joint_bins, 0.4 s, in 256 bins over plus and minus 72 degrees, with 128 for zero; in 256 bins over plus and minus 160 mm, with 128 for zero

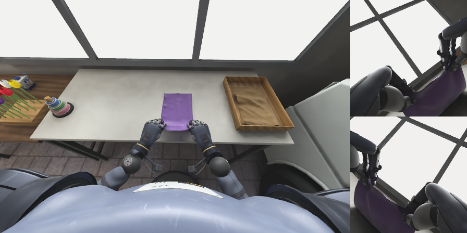R joints -30 15 -23 127 -8 -6 8, 389 -51 118, 70 35 -62, 56 28 78, 0, tips 14 37 125, 19 50 125, 4 51 126, -12 46 121, -27 49 109. L joints -26 30 -31 129 -74 -18 84, 386 76 120, 72 -31 -62, -57 24 -79, 0, tips 14 -39 125, 21 -51 126, 3 -50 125, -12 -47 122, -28 -49 109. Torso joints 722. Base. Head 3 58. Camera 117 3 639, 53 3 -85, 6 -100 0

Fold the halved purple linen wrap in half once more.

150 129 124 140 136 80 130 0 128 128 128 128 128 128 128 128 128 128 128 128 128 128 128 166 145 107 141 197 87 86 0 128 128 128 128 128 128 128 128 128 128 128 128 128 128 128 128 128 128 128 128 128
